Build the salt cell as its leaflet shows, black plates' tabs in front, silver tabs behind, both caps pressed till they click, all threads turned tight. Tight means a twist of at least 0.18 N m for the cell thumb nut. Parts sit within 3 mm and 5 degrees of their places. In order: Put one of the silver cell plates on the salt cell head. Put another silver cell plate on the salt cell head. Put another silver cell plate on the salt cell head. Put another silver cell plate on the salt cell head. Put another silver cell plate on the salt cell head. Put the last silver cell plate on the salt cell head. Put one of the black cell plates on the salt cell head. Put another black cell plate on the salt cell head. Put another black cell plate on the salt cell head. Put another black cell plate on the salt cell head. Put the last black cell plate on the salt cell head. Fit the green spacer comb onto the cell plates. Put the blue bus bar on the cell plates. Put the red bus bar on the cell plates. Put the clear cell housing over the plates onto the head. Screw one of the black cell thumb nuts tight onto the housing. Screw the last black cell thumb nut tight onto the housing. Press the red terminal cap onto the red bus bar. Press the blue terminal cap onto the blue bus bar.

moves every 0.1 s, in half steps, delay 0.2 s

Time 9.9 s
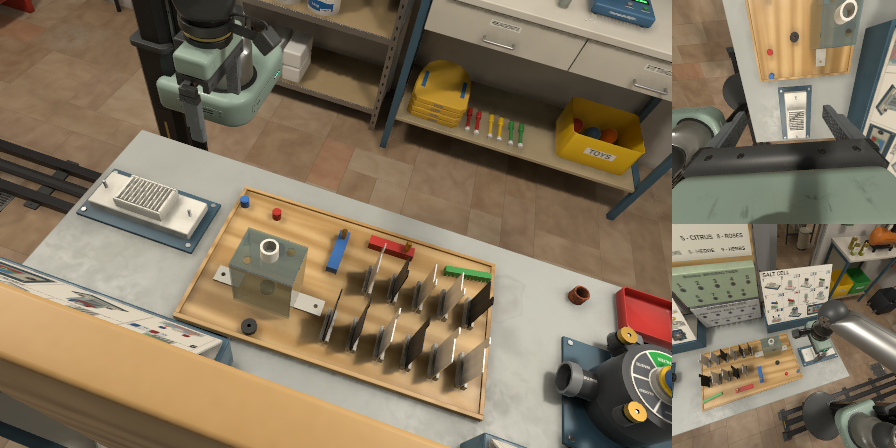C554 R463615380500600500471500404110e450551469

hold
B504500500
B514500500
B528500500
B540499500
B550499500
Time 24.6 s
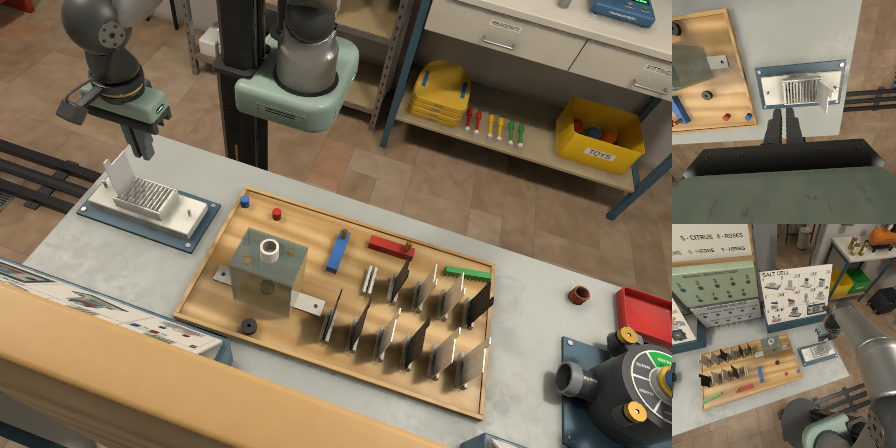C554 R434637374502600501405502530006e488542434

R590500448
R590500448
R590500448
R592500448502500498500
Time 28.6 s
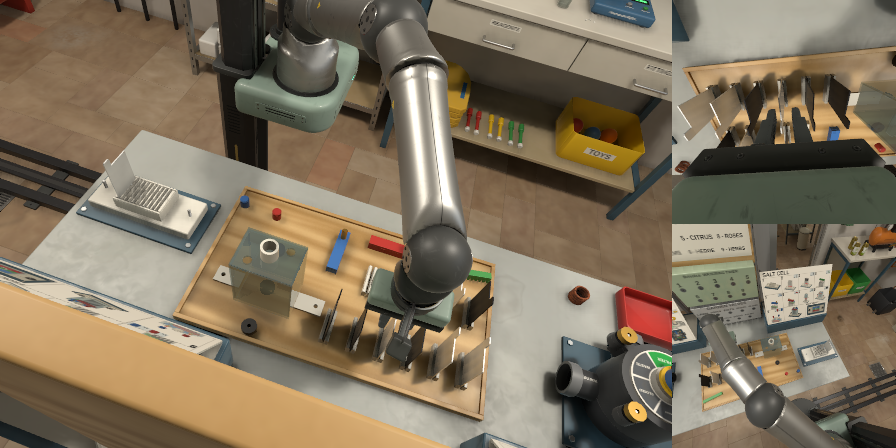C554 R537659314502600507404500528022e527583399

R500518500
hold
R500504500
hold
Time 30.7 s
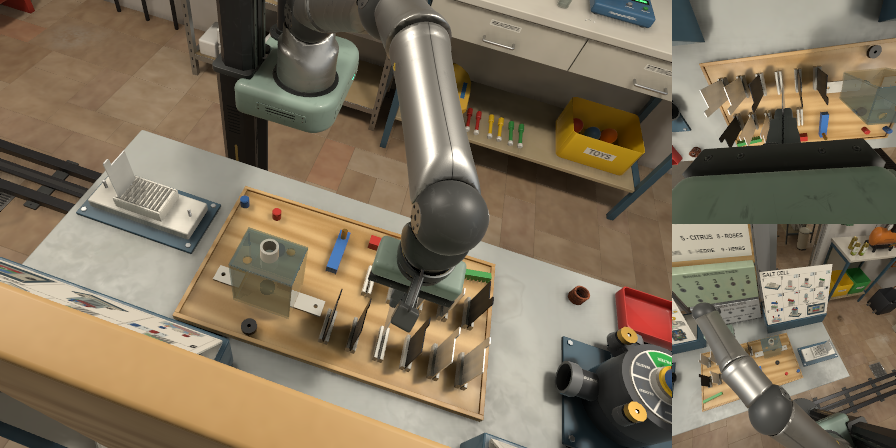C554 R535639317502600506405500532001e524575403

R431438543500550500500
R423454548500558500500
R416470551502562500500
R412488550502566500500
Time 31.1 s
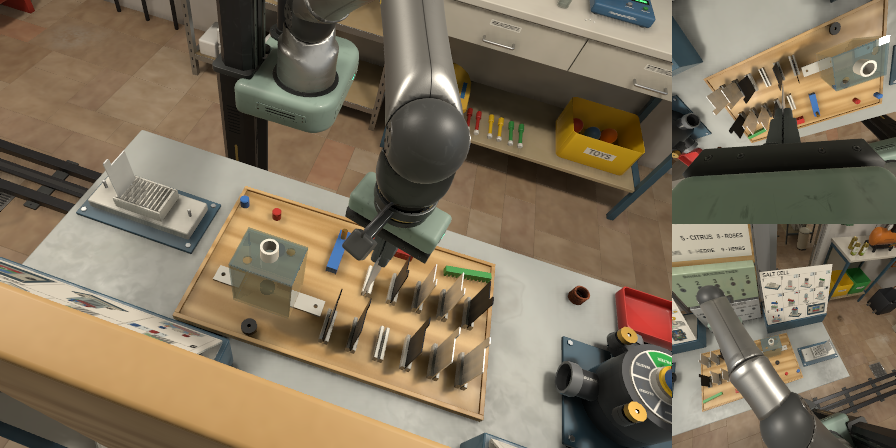C554 R524622325504600505419500558001e520562412

R410498550502568500500
R408504550502568502500
R408508548500568502500
R410510550500568500500
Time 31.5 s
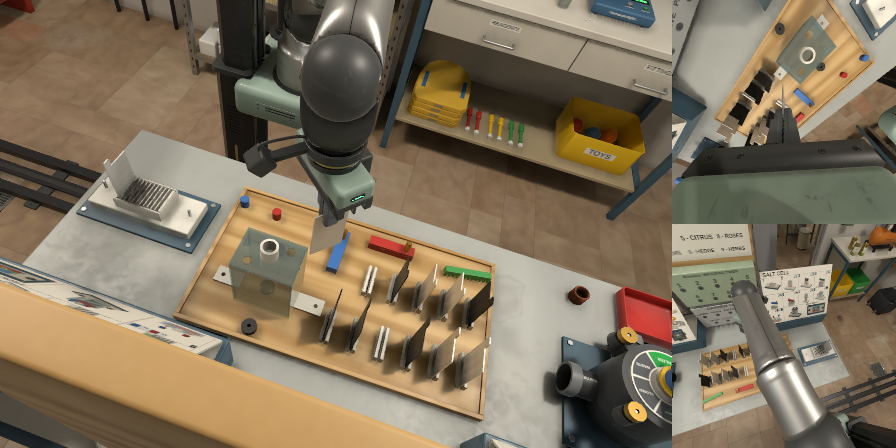C554 R504618337507600504457499591001e516551423

R410508550502568500500e490480525
R408508550502568500500
R410510548500568500500
R408510550500568500500
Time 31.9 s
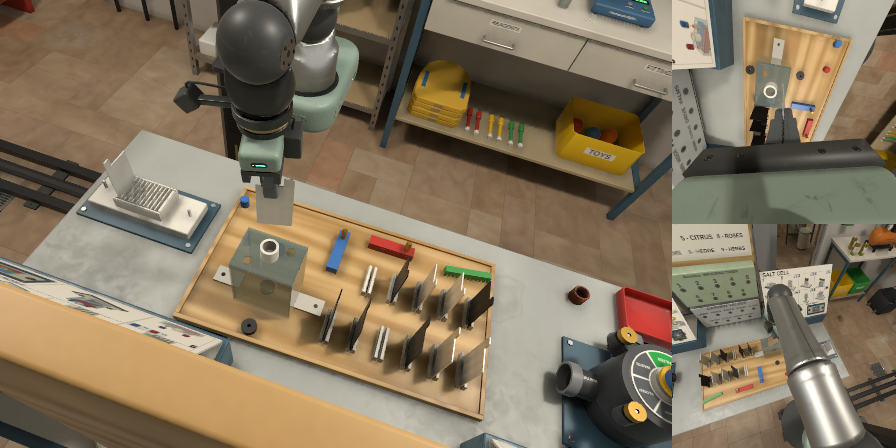C554 R484620348507600500510499600001e512545430

R408508550502568500500
R410508550502568500500
R410510550502568500500
R408512550500568500500
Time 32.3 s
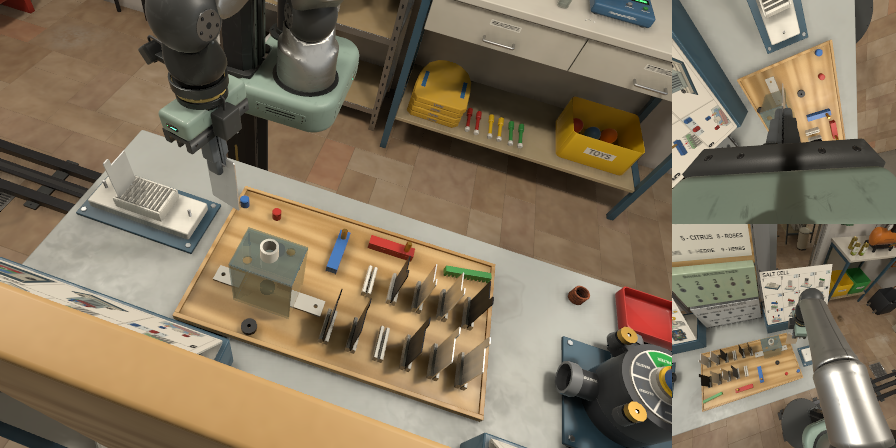C554 R464622359507600497559498581001e508542433

R410512548500566500500
R414516549502564500500
R419522545502562500500
R423528542500558500500
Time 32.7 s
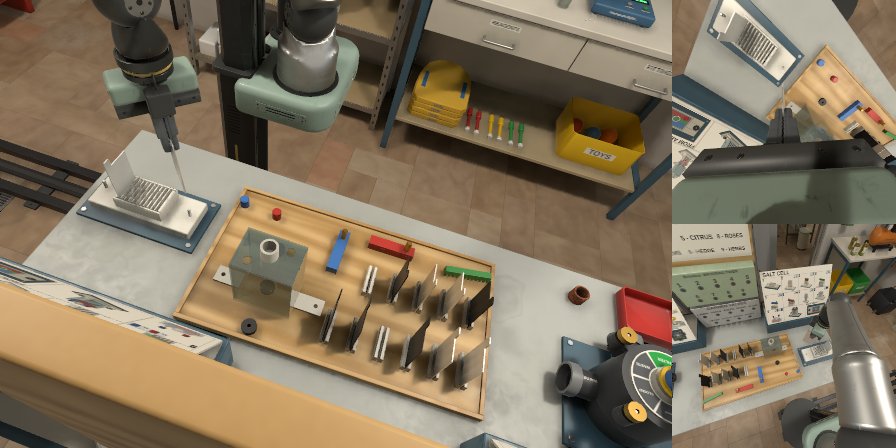C554 R443625370505600494592498540001e505542432

R428534538500554502500
R437544534500546502500
R447552529500540500500
R460558523500530500500
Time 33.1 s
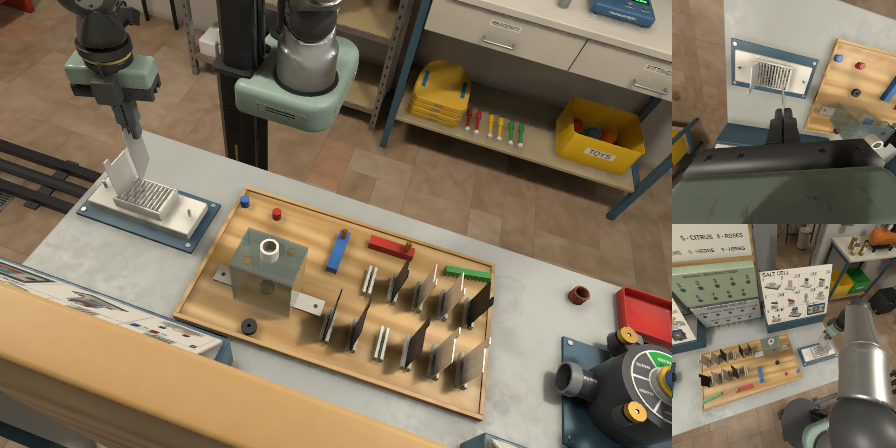C554 R426631380502600493600497495001e500546426

R474562514500520500500
R487554508500510500500
R494540503500504502500
R498522500
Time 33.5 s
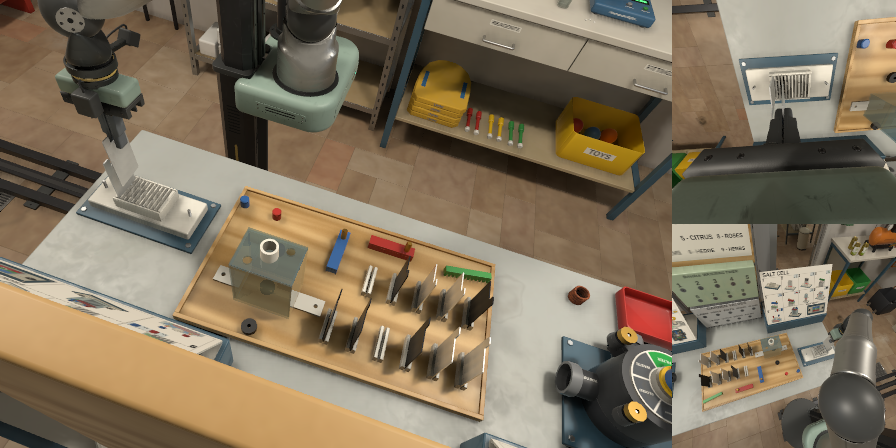C554 R417644385501600493596497472001e495552418

R500510500
hold
hold
hold
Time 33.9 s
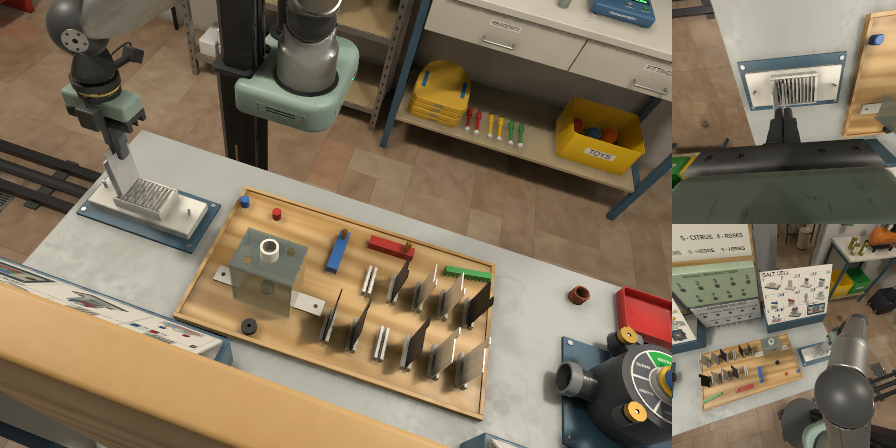C554 R416650385500600493595498470001e494554416

R500500500
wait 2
R500502500
R502504502
R502508502500500498500
R502508500
R500510500
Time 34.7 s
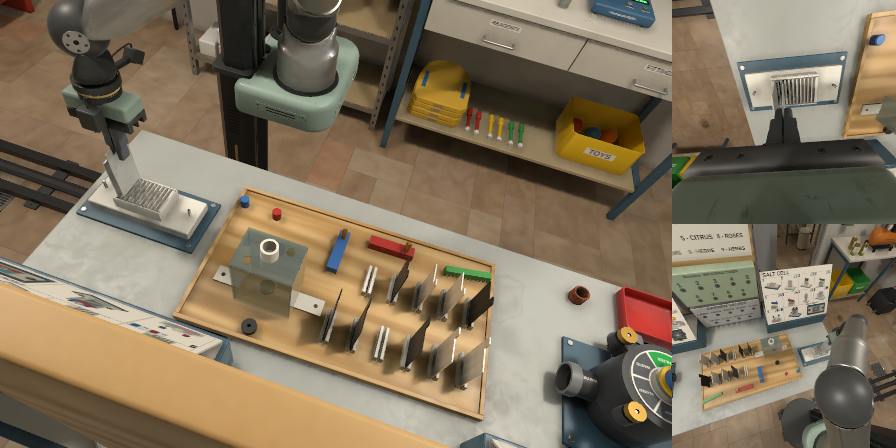C554 R416650385500600493595498470001e494554416

R500510502
R500510502
R500510500
R500510500
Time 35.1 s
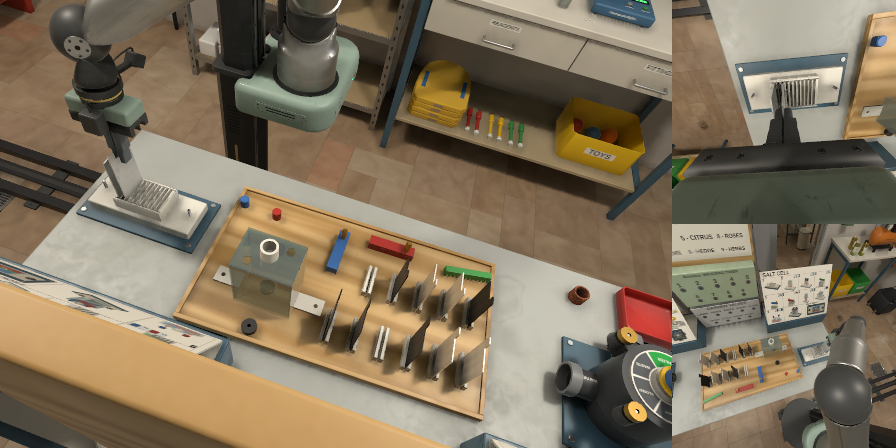C554 R416653385501600493595497470001e493555415

R500510500
R500510500
R500510500
R500510500
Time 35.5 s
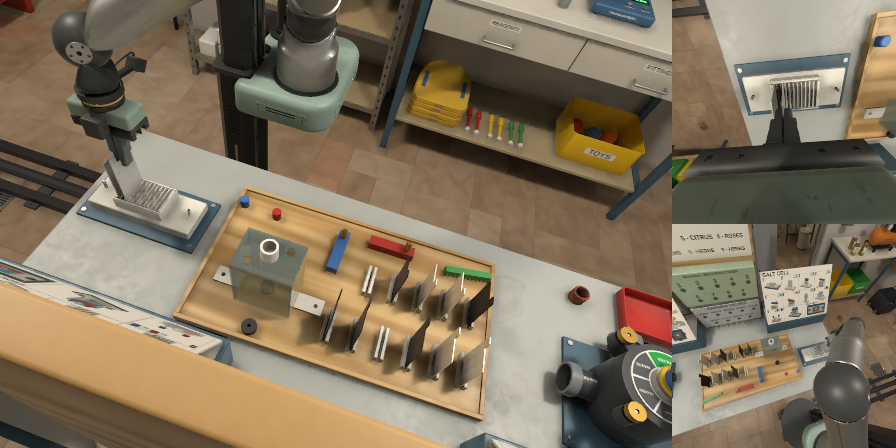C554 R416655385501600493595497470001e493556414

R502510500
R502508500
R500508500
R500506500
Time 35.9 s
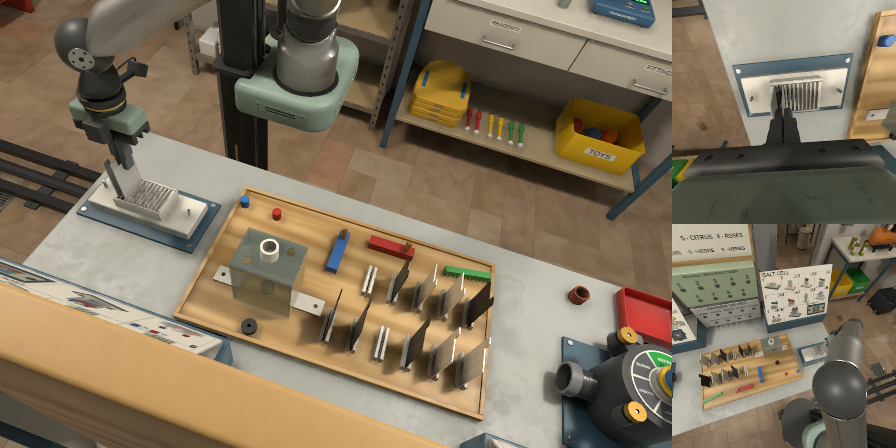C554 R417657385501600493595497470001e493556413

hold
hold
R500502500500500500510
R500502500500500500507
hold
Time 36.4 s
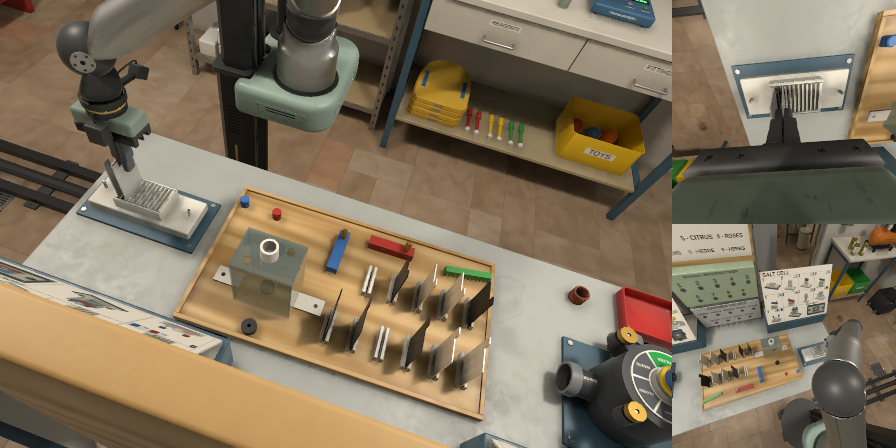C554 R417658385501600493595497470001e492557413

hold
hold
hold
R500492500
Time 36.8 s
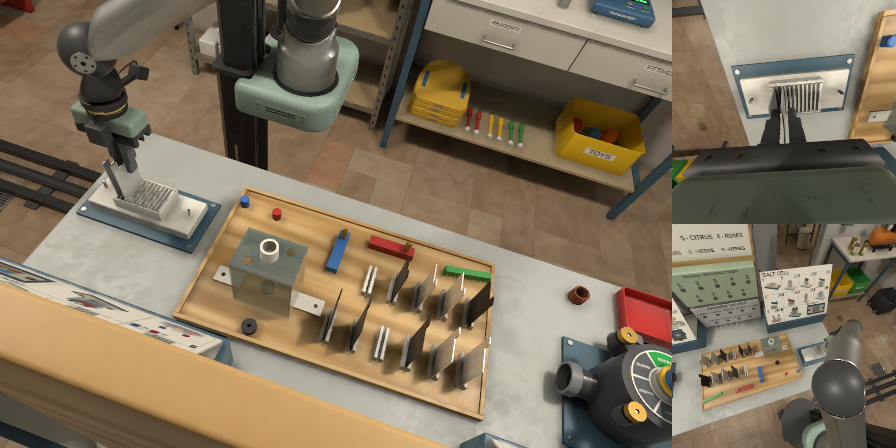C554 R417659385501600493595497470006e492557413

R498480500
R498468500
R500456502
R512450498500492500500
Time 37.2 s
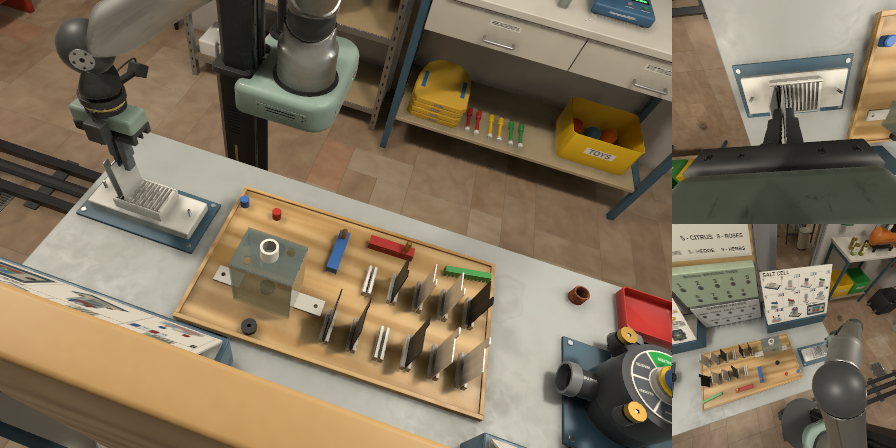C554 R416656385501600493595497470006e493556414

R534446489500478500500
R562458478502462500500
R585478474502448500500
R597494469502438500500
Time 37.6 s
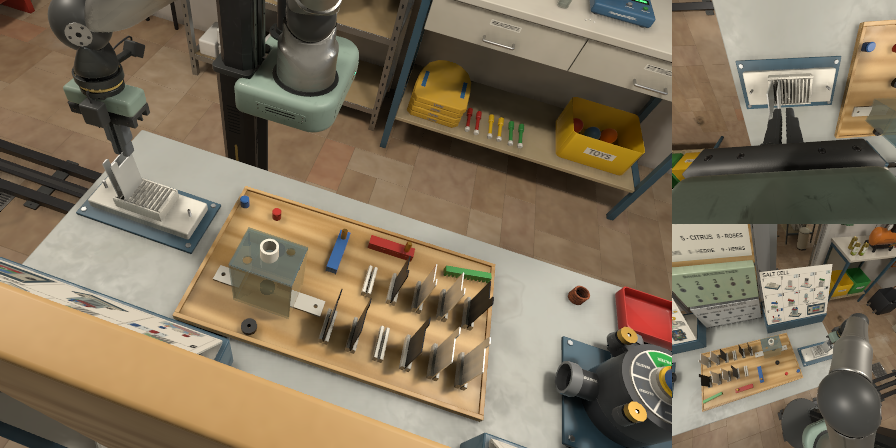C554 R420646384501600493597497478006e496551419

R601500468502434500500
R604502466502434500500
R603504468502436500500
R601504468500436500500
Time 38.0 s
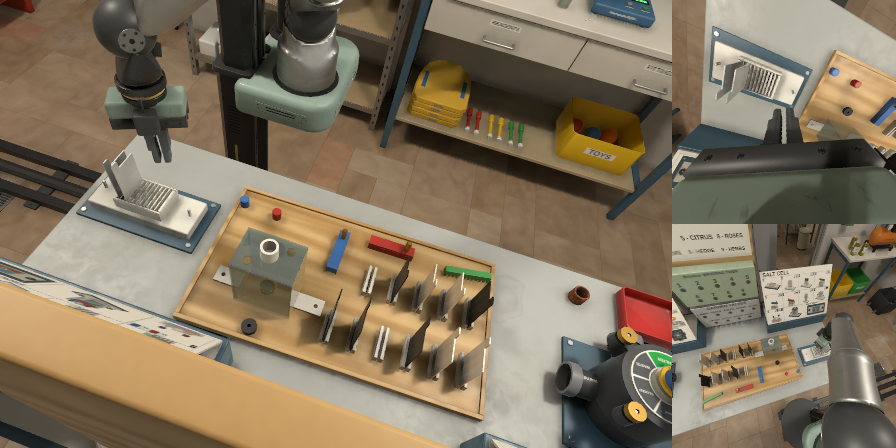C554 R440643378503600495597498523006e505545428

R602504466500434500500
R601504468502436500500
R601504468502436500500
R603504468500436500500
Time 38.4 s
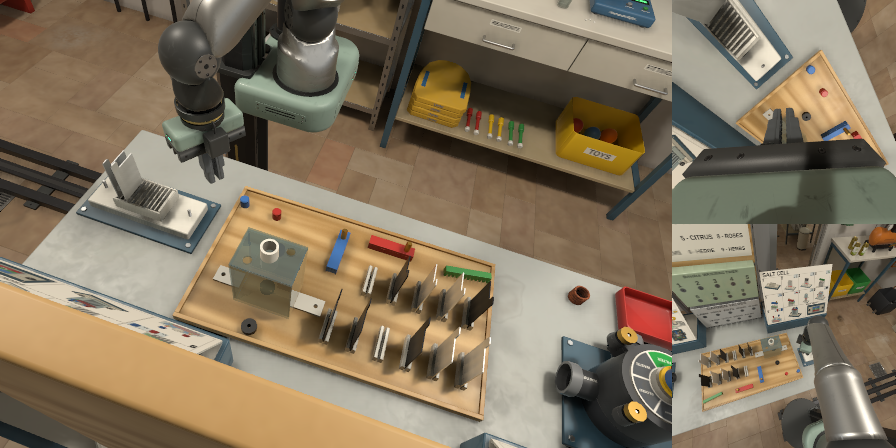C554 R463644370504600498574498567006e511543434

R601504468500436502500
R601504468500436502500
R601504468500436500500
R601504468500436500500
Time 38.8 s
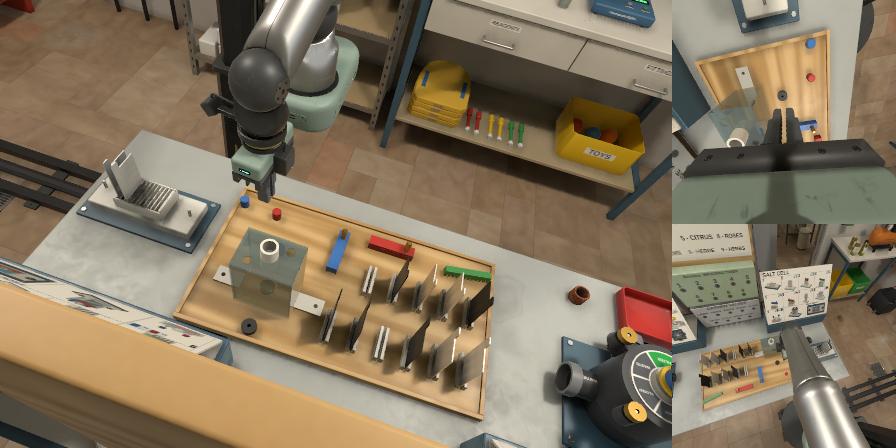C554 R486645363503600501533498594006e516543435

R601504468498436500500
R601504468498436500500
R599504470498436502500
R601504468498436500500
